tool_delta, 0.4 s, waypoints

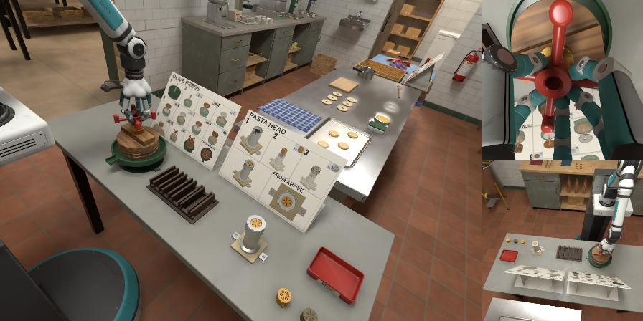R -322 534 860, -1 100 -3, 35 4 94, 24, tips 0 -41 146, 23 -9 146, 5 8 146, -6 8 146, -24 -8 146. Base. Camera 739, 9 63 77, 99 -14 0

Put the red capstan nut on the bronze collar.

R493498501500503556485t500517494i482508490m492480486r506485491l520505490 B500500500
